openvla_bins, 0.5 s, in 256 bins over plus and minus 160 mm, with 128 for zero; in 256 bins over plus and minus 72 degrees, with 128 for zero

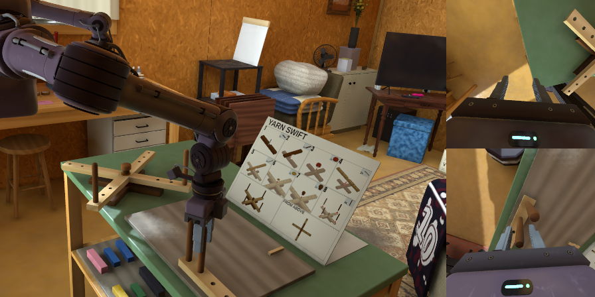R -45 209 937, -9 93 36, 39 -29 87, 36. L -459 -181 1583, -9 93 36, 28 37 -89, 52. Base. Camera 647, 9 -93 -36

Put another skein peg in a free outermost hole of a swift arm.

127 137 131 128 128 128 83 128 128 128 128 128 128 121 128 128 128
